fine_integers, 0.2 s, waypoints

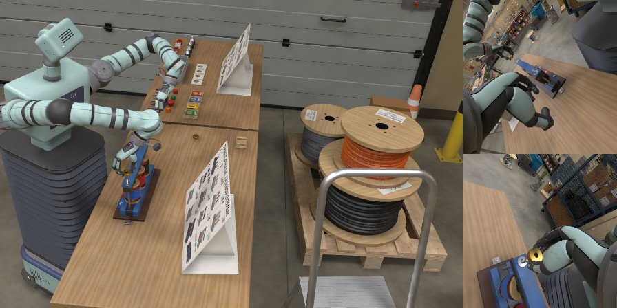R 535 -148 1034, 0 0 -100, -57 -82 0, 23, tips 12 21 104, 20 57 105, 6 57 104. L 390 263 1040, 0 0 -100, -18 98 0, 21, tips 14 -16 91, 14 -63 91, 6 -37 62. Base. Camera 1469 -1170 2085, -37 73 -58, 87 49 6
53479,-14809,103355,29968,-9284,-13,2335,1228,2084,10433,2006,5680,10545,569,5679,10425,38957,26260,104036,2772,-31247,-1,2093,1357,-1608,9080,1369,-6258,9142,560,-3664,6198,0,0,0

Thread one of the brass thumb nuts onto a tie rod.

53508,-14746,101627,29969,-9284,-12,974,1367,3021,10228,1981,5121,10434,558,5207,10245,38942,26272,104035,2868,-31298,-16,2212,1353,-1617,9079,1299,-6317,9137,562,-3675,6162,9,-15,-3
